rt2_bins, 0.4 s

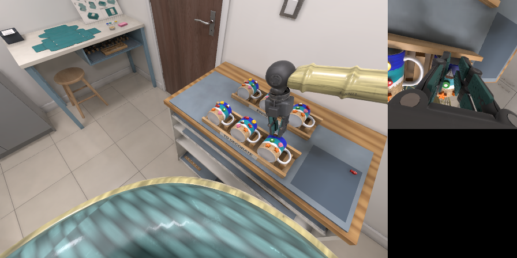R 623 -54 925, -8 -37 -93, -21 -90 38, 19. Base. Camera 114 38 1439, 52 31 -80, 52 -86 0

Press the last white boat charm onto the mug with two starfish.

0 128 126 124 128 128 128 255 128 128 128
